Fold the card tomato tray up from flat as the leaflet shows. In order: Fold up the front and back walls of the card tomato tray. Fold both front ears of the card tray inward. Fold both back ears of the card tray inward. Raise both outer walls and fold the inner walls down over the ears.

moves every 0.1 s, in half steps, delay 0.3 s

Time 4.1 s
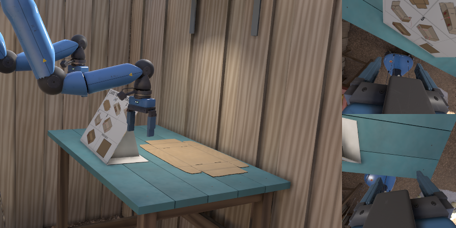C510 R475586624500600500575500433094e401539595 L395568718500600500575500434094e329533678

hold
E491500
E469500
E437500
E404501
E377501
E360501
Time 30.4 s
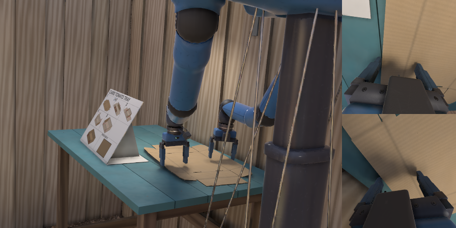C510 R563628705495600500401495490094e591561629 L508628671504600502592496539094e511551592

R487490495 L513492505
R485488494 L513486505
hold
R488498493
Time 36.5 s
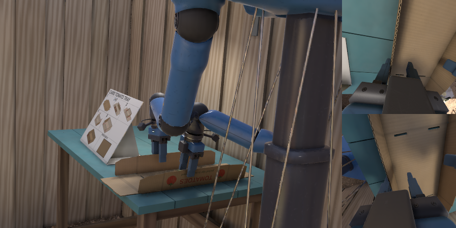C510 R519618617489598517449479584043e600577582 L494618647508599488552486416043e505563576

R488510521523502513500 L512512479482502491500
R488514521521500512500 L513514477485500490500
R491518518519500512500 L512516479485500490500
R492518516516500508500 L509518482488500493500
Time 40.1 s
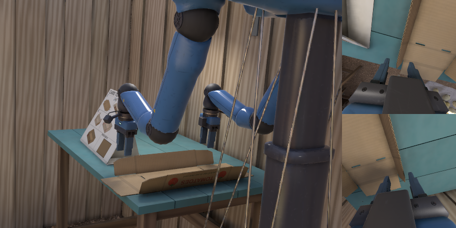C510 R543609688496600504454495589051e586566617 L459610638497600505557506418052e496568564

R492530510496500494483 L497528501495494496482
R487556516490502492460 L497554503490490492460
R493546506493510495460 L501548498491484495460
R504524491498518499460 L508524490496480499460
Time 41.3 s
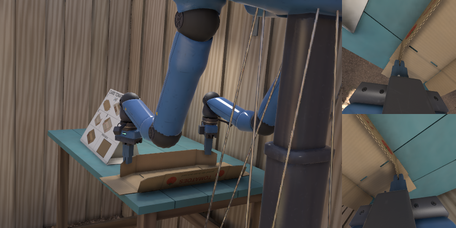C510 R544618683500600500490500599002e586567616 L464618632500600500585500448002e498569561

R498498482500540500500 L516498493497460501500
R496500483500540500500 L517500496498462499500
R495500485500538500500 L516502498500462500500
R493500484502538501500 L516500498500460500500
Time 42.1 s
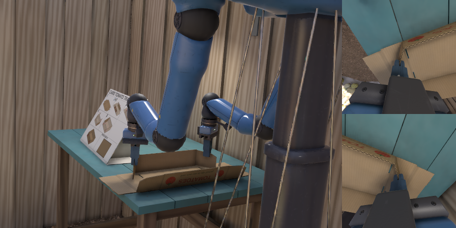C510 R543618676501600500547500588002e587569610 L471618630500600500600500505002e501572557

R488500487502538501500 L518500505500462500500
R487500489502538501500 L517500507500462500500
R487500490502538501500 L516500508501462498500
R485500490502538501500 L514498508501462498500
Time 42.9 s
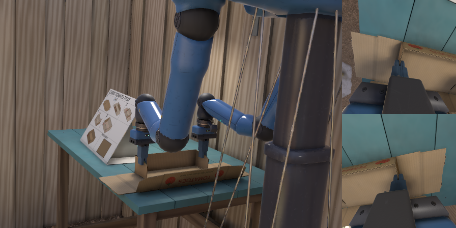C510 R538618670501600500588499547002e586570608 L478618633500600500581500559002e504572558

R484500496502538501500 L512500513500462500500
R484500498502538501500 L511498515500462500500
R483500500502538501500 L509498516501462498500
R483500500502536501500 L507500516501464498500
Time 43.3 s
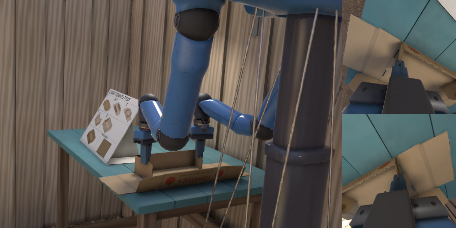C510 R534618669501600500598499520002e585569608 L481618635500600500560500580002e504571559

R489500500502522501500 L505500508501478498500
hold
hold
hold
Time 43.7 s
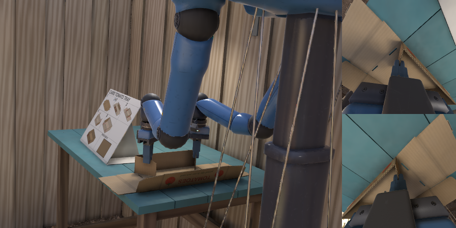C510 R531618669501600500600499492002e583568609 L482618639500600500536500593002e504570562

hold
R500500500500496500540 L500498500500502500540
R503500499500494500540 L499498497500506500540
R509498499500490500540 L497498492501512498540
R516498502502488501540 L491498486501512498540
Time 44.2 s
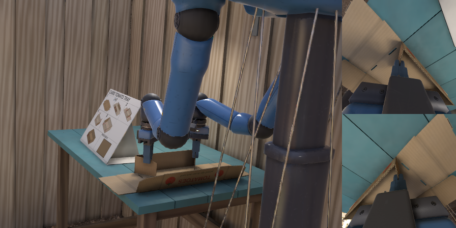C510 R531618669500600500600500492002e583568609 L482618638500600500535500594002e504570562

R529492509504498501540 L480492479502500501537
R537484514504512501540 L472484474503488503500
R537466514504518501530 L472468474503484503500
R530454512503518503500 L476454478504482501500
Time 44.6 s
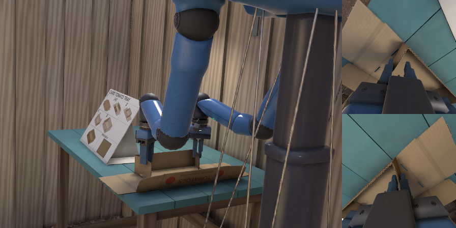C510 R533618670500600500600500499018e584569609 L481618636500600501541499591040e504571561

R521456506507522505500 L486456482507476503500
R516464498508528507500 L496464483509472504500
R524476482508532507500 L505476470509470504500
R537486465506532507500 L512488451508468501500
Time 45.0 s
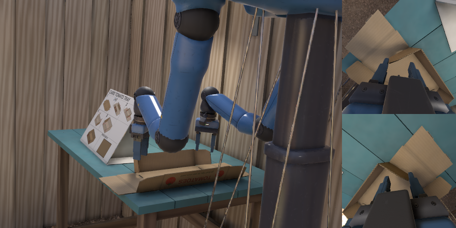C510 R540610673498600504599503486056e587570608 L475610631498600504529497596056e503572557

R548494454502532505500 L520494437506468500500
R552498449500532504500 L523498430504468500500
R555500446500532504500 L524500428505468498500
R555502446500532504497 L524502428505466498500
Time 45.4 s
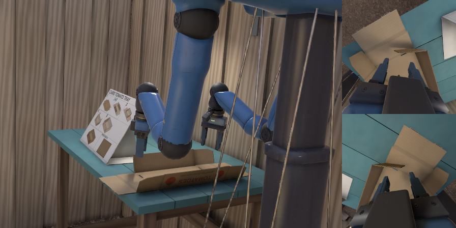C510 R547606668494599510592509463056e593573601 L477606623495599510506490599056e506575549

R553504446500532504497 L526504428503466497500
R553506446499532504500 L526506428501468496497
R552510449497532503500 L524510432501468496500
R547514452495532502500 L522516438500470496500
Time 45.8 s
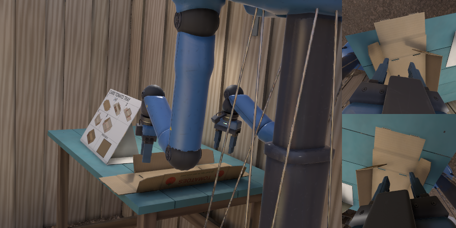C510 R559606656493599512580513442056e603577588 L482606607493599513481486597056e512577533

R534516462496526500500 L519516452498476495500
R523514475496518499500 L513512466497482497500
R511506487498508499500 L507506483499490497500
R503502497
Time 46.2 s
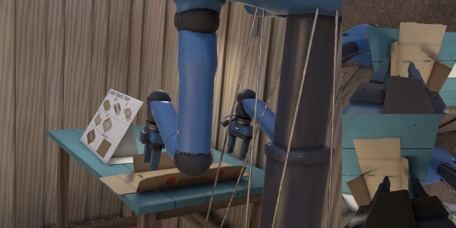C510 R569608646493599512565513425054e611577575 L487608595493599512461486591055e518577517

L500502500
hold
hold
hold
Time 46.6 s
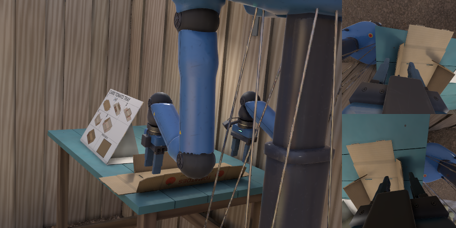C510 R572609643494599511559512420053e613577571 L489609590494599511452488587053e520576513

R501528492490502494481 L499528497489504496481
R503554486480500490460 L494554498480510490460
R499548497484492492460 L491546507484514492460
R491526512491482495460 L492524514493520497460
R486508518496472499468 L492506521498528499464
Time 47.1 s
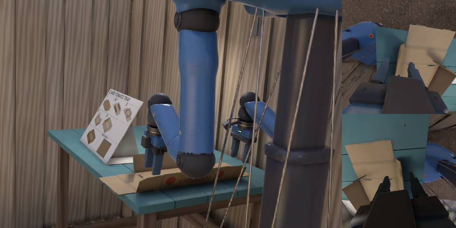C510 R572612642496600508559509420053e613577572 L489612589495600507453491588053e519576514

R484498519500466500500 L489498524500534500500
R481494521502464501500 L490496526500536500500
R479496520500462500500 L492498525498538499500
R483502515498462499500 L494504521498540499500
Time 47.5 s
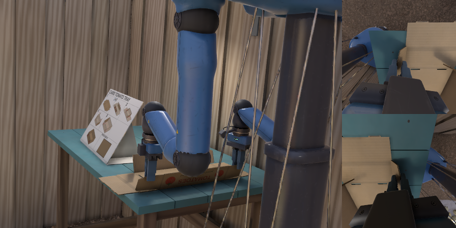C510 R570619643500600499569499428013e610577577 L487619592500600500468500595013e517577520

R484502513500462500500 L496502520500540500500
R484500509500460500500 L500502517500538500500
R485500505500460500500 L501502515500538500500
R485500505502462501500 L502502516500540500500
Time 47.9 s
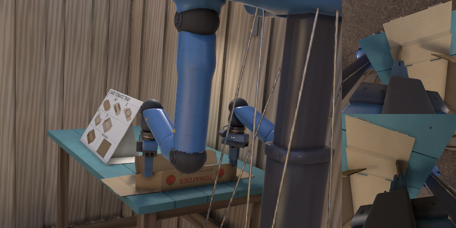C510 R567618647500600500584500446002e607577581 L485618597500600500492500600002e515577526

R483500504502462501500 L504502517500540500500
R483500504502460501500 L505502515500538500500
R484500502502460501500 L507502516500538500500
R482500502502462501500 L509502516500540500500
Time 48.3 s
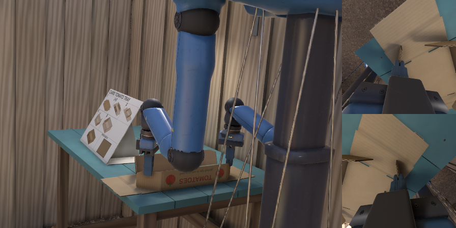C510 R563618649500600499597500477002e605577584 L485618602500600500524500597002e513577529

R483500500500462500500 L509502514500540500500
R484500498502462501500 L510502513500538500500
R484500496502462501500 L512502513500538500500
R484500496500462500500 L513502511500538500500
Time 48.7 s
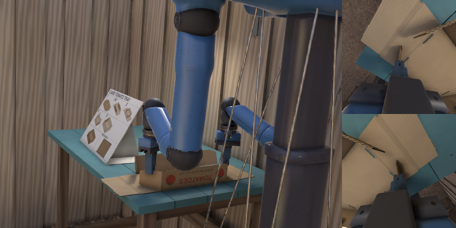C510 R559618649500600499600500506002e604577586 L487618605500600500552500586002e512577532

R482500495500462500500 L513502511500538500500
R484500492500460500500 L513502510500538500500
R484500492501462503500 L515502510500538500500
R487500490501462503500 L516502508500538500500
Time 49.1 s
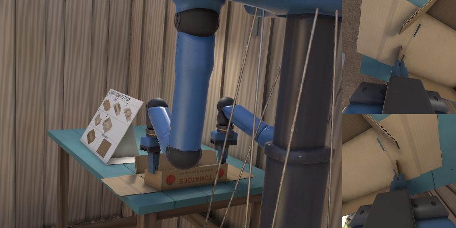C510 R555618648500600499594500534002e603577587 L489618608500600500574501567002e512577534

R487500490500462500500 L517502507500538500500
R487500489500462500500 L518502505500538500500
R487500489499462502500 L518502505500538500500
R488500487499462502500 L518502503500538500500
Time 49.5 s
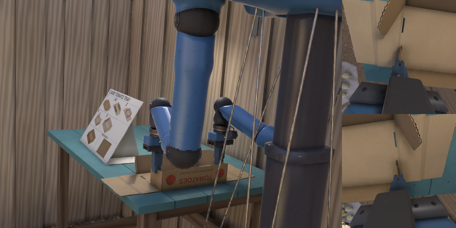C510 R552618646500600500579500561002e602577587 L492618610499600500590501543002e512577535

R491500486500462500500 L518502503500540500500
R491500486500462500500 L517502500501538498500
R492500486499464502500 L517502500500534500500
R495500490499478502500 L511502500500522500500
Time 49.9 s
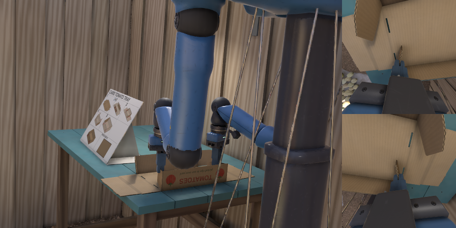C510 R550618644500600499562500579002e602577587 L495618611499600500598501518002e512577535

hold
hold
hold
R499500502500504500540 L500502500500498500540
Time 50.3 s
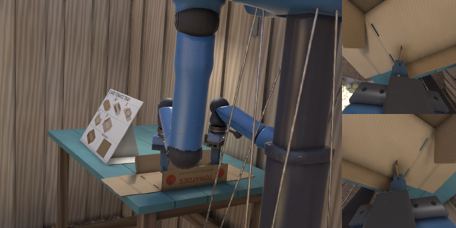C510 R548618641500600500537500593002e602577586 L499618611499600500600501490002e513577535

R500500504500508500540 L496502499500494500540
R503498508500512500540 L490502498500488500540
R510498513502514501540 L484500496500484500540
R522492521505514504540 L471494491503484503540
R531484525509516505532 L463484486509484505537
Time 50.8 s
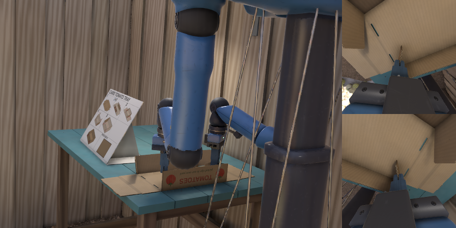C510 R548618641500600499540500592002e602577586 L499618611500600500600500492002e513577535

R530468522510522506500 L465466484512478507500
R526454521510528508511 L471452487513472505511
R525452523511530511500 L468454488513470505500
R530462529511528511493 L459464489513470505480
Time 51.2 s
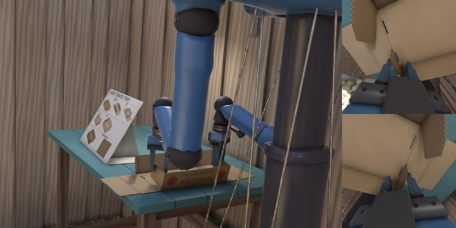C510 R551617645498600502548499588042e604577585 L494617610498600502600502502040e513577533

R542482546504528506500 L439480487508472501500
R555498564497528503483 L418496483503474497476
R558506572496524500500 L408506482500476494500
R560512573494522500485 L408512482496478494485
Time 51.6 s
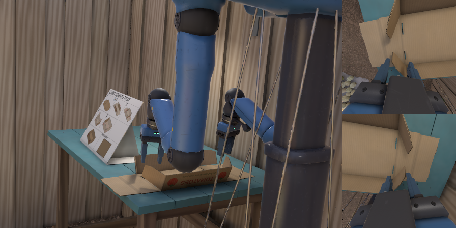C510 R557608650493599511565497576040e606577583 L487608607493599511597504523049e514577529

R559520570492520499500 L411520480494480493500
R558532566491518496495 L415532480494482493495
R553552551490512494500 L429550479491488495500
R544566536490506494500 L446566479488494493500
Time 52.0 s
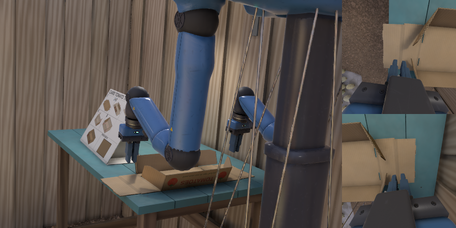C510 R571608666492599510580500560004e604577590 L467608603494599511590500543004e511577533

R532560523491502495500 L464562482490498494500
R522546515493500495500 L477546487493500497500
R510524506497500497500 L490524494
L497506497
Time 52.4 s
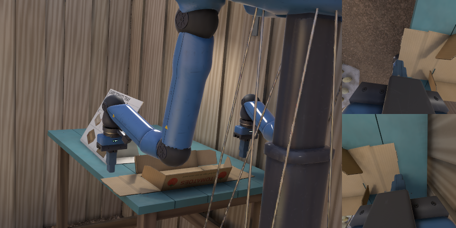C510 R581617676495600503585502552000e603575600 L452616599499600506586498551000e504576538

hold
R500498500
L500500500498500499500
hold
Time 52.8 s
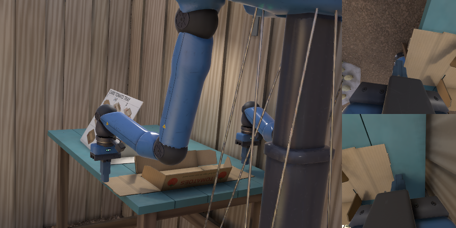C510 R585625679498600499586502551000e603574602 L448625596501600501586498552000e503576539

R498510499 L500510504
R497528497501500498500 L503528508
R496534494 L505536508
R497528497 L506530507
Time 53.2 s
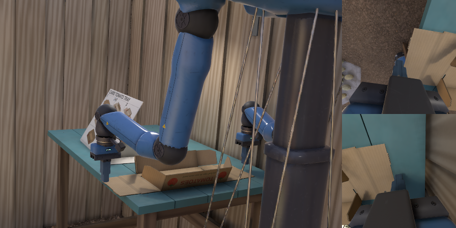C510 R585625679498600499586502551000e603574602 L448624596501600500586499552000e503576539

R495518496 L507518505
R493508495 L507508503
R490502492 L509502505
R488502491 L510500506
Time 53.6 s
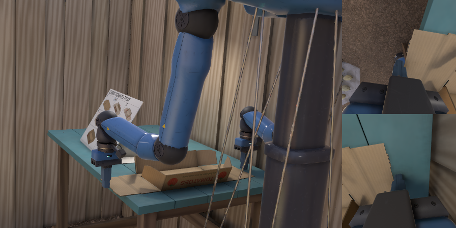C510 R584631679499600499586501551000e603574601 L449631598501600500586499552000e503576539

R488498493 L509494505501500498500
R488490493497500503500 L509486505501500496500
R487478490495498507500 L512478507503502493500
R483468489494498510500 L518470509506502490500
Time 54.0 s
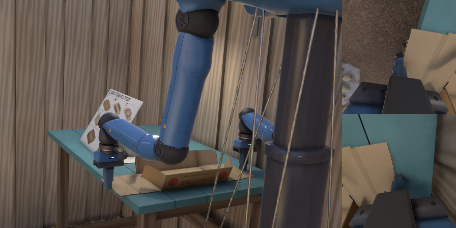C510 R583632678499600500586501551000e603575601 L451632599501600500586499552000e504576539

R480464486493500512500 L522462511506500490500
R474460484493500512500 L527460515507500488500
R474470484494498510500 L525472514
L518490509
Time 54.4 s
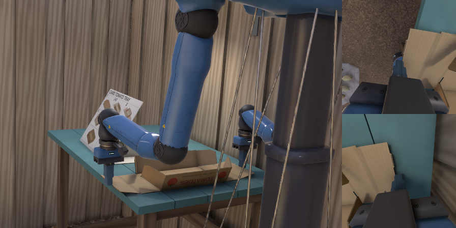C510 R582627677498600498586503552000e603575601 L451627599503600502586496551000e503576540

L510502506502500494500
hold
hold
R504522501499500497500 L495524496499500502500
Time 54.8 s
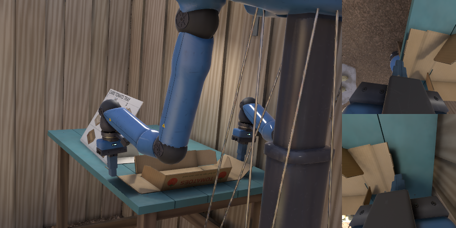C510 R579620675493600496585508551000e603574602 L454620601507600504585492551000e503576540

R516538508503500493500 L483540489495500507500
R521544512503498493500 L479544488495500509500
R519542512502498494500 L481540488495500507500
R512530507503500497500 L490530492
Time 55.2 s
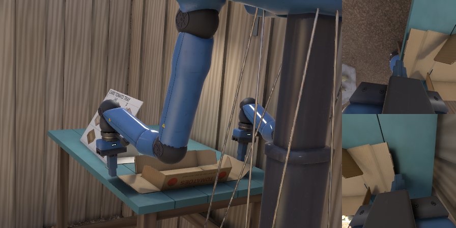C510 R580622676494600497586507551000e603574602 L453622600507600504585492551000e503576540

R504518500 L499520497
R492506493499500502500 L509506504
R485494490497500503500 L516494508503500497500
R482478491496500505500 L515480510505500493500
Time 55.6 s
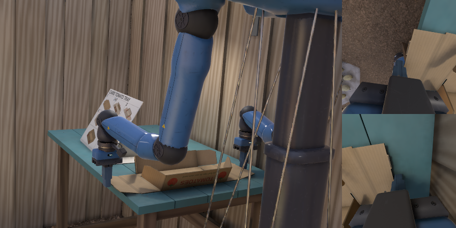C510 R583630678498600499585502552000e603575601 L450630598502600500586498551000e503576540

R480468490496500509500 L517470511505500491500
R477468487496500511500 L523466513508500490500
R474470484495500513500 L527468515511500489500
R469472480498500516500 L532472517512498492500
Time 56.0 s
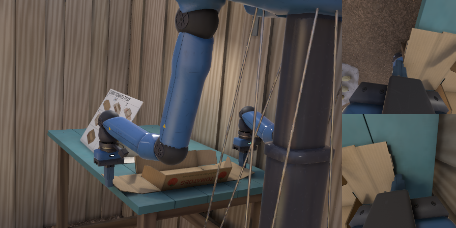C510 R582629677497600498586504551000e603575601 L452629599504600502586496551000e503576539

R464474477501500515500 L536476518513498494500
R463476475504500512500 L538474519511498498500
R464474475509502510500 L536472518512498502500
R468464477510502508500 L533464519513498505500
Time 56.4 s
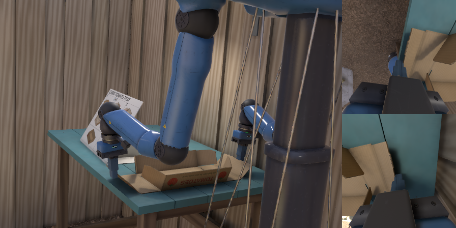C510 R577621675488599497585512551000e603575600 L456621602509599509585488551000e504576539

R470456478510502508514 L534458517512498507514
R471458480513502510500 L532458517514498508500
R469464480515502510528 L532464517517498507528
R466474476513502511500 L536472518517498507500
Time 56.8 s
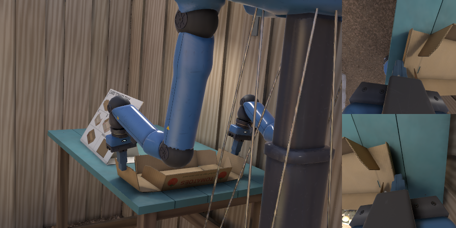C510 R570614670481598503585515551000e604576594 L463615606507598518584485551000e508577535

R463482475512502513531 L540482520518498505522
R461490474511504515500 L541490522518496503500
R461498474511504517516 L541498522521496502515
R464506475510504519500 L540506520522496500500
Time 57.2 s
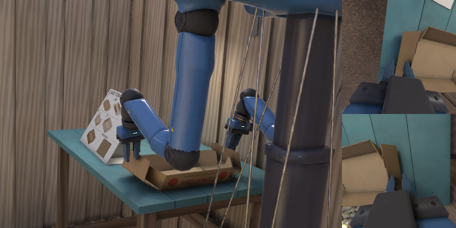C510 R563607665474596513585516551025e606577587 L470607610501596528585484551028e512577531

R467512479509504521509 L536512518522496498509
R473520481507502520500 L530520516521496495500
R476526484504502519494 L525526512519498495494
R480534486503504514500 L522532511514498497500
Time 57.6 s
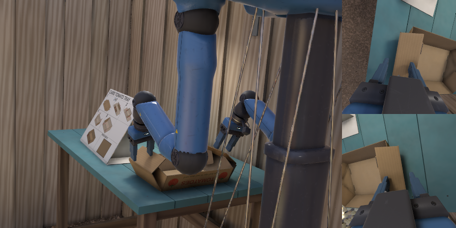C510 R555605660463590522584522550056e609577578 L479605615498590543583478551056e517577523

R484540487504502506488 L520540510506498500488
R481542488506500496500 L520544510498500506500
R481542488507500488484 L519546512491500512495
R486546492508500479500 L513546510486500518500
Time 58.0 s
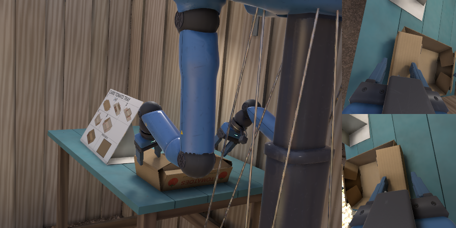C510 R549609656451583527581532549065e613577570 L485609618499582557581467549059e520576515

R493542497511498478493 L507540505486502520493
R500538500512498479500 L500538500486502520500
R506542500511500478488 L497540497486500520489
R509548504511500478500 L490548494486500520500
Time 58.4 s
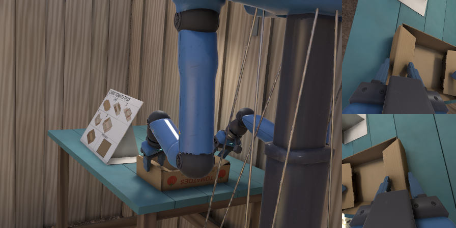C510 R545617653456584532583525550049e616577569 L489617620493584554583474550050e519576513

R514556508507500477490 L487556490485500518490
R516554508503500482490 L485554490484500513490
R520548510499500485490 L481548488486498509490
R520544510499502487490 L481544488487498506490
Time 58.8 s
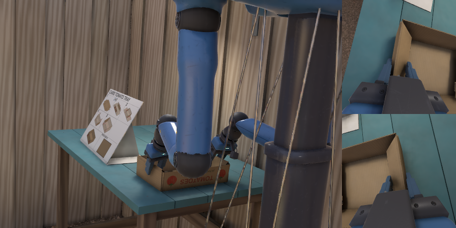C510 R546621654467585542585508552038e616576570 L489621620480585549586491551038e517576515

R520540510498502489467 L481540488488498504490
R518534509498502489500 L483536489488498504490
L485532490490498505490
R512528507 L487530490490498505490
